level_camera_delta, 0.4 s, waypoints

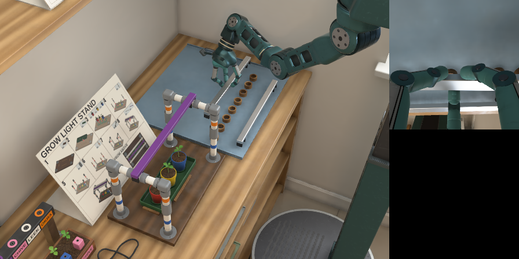R 121 1240 1484, 12 99 -7, 85 -7 52, 25, tips 0 -19 151, 16 9 150, -22 13 153. Base. Camera 1327, 0 71 70, 100 0 0

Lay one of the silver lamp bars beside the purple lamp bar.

R387398445499524500485t500503499i496498498m510494496 B500500500
